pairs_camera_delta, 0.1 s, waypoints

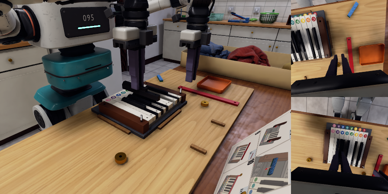R -24 -39 550, 0 89 47, 63 -36 69, 10. L 165 -71 658, 0 89 46, 62 -36 69, 16. Base. Camera 1145, 0 -89 -46

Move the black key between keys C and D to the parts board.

R: position x=-63 y=+32 z=-61 rotation rx=+0.1 ry=-0.2 rz=+0.2 grip=-2 | L: position x=-84 y=+8 z=-20 rotation rx=+0.1 ry=+0.0 rz=+0.4 | base forward=+1 left=+0 turn_left=+0.0
